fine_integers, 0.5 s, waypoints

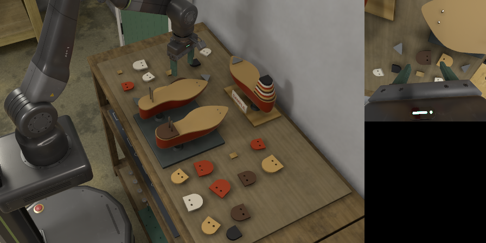R 591 63 967, 0 0 -100, -92 -38 0, 76. Base. Camera 106 -909 1919, 29 59 -76, 90 -44 0
59113,6341,96695,26100,-17427,-55,7589,0,0,0

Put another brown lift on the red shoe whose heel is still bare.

59774,7463,89892,25610,-18220,5,7589,15,4,5
